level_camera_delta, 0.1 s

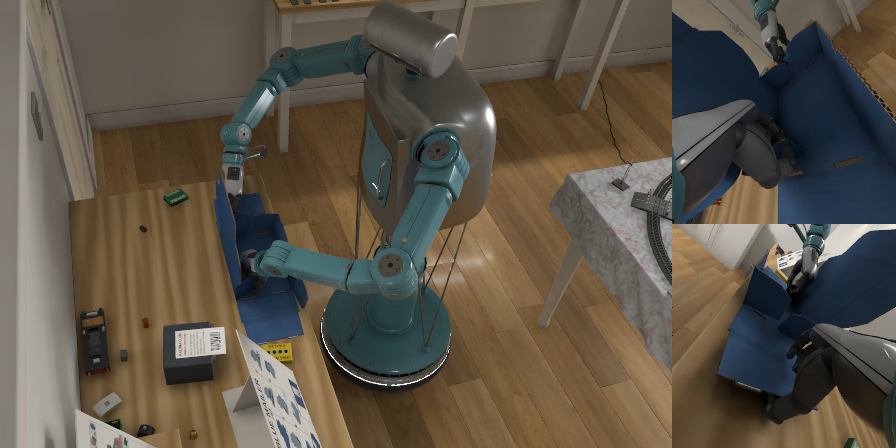R -196 1448 1459, -5 98 -17, -2 -17 -99, 34, tips 15 13 109, 15 80 111, 6 44 74. L -123 1424 1177, -12 99 -4, 63 5 -78, 0, tips 19 -36 106, 19 -50 107, 6 -46 60. Base. Camera 1453, 5 71 70, 100 -7 0

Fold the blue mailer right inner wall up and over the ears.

R498493498499500497508t500493511i500509513m500500500 L504515500501501498501t501484491i503512492m500501503 B500500500
